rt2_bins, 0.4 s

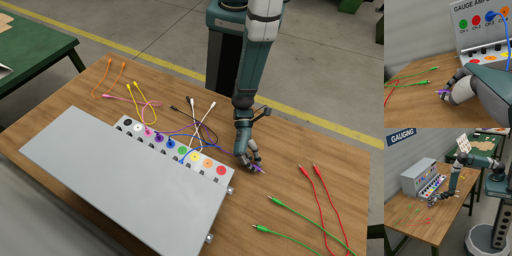R 631 254 843, 38 74 -56, 89 -46 0, 0, tips 15 36 124, 16 58 125, 6 44 67. Camera 929 135 1447, -51 -20 -83, -35 94 -1

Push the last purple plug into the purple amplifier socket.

0 111 101 153 128 128 119 254 128 123 130 127 133 130 128 128 127
